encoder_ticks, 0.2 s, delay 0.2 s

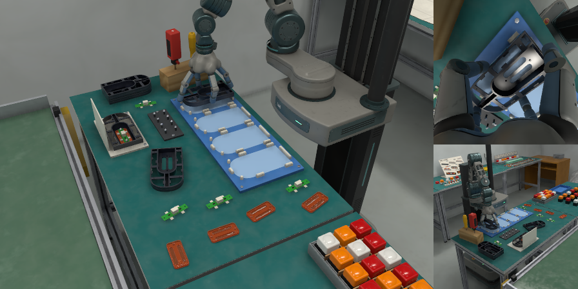R joints 87 -68 11 136 0 33 -108, 325 -254 861, 0 0 -100, 3 100 0, 92, tips 0 -56 157, 100 0 155, 0 55 158, -99 0 155. Torso joints 581. Base. Camera 913 941 1675, -37 -69 -62, -88 47 -1
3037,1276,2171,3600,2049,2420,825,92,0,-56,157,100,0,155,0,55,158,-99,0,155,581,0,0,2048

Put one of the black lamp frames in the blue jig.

3034,1279,2200,3606,2049,2385,830,77,0,-42,155,97,0,156,0,34,154,-97,0,156,581,0,0,2048
